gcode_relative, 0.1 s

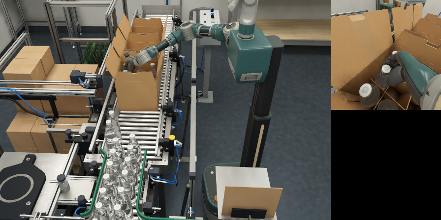R 688 -389 230, 49 10 -87, 22 -98 2, 17, tips 15 34 123, 22 64 125, 4 67 124, -13 62 122, -28 64 109. Base. Camera 522 1422 1436, -3 -76 -65, -100 7 -3

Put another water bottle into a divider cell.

G91 G1 X2.3 Y-0.4 Z-1.1 A0.2 B0.1 C0.0 S2.0
M100 (thumb) 0.5 -3.5 2.5
M100 (index) 0.6 2.8 1.4
M100 (middle) 0.1 1.4 1.2
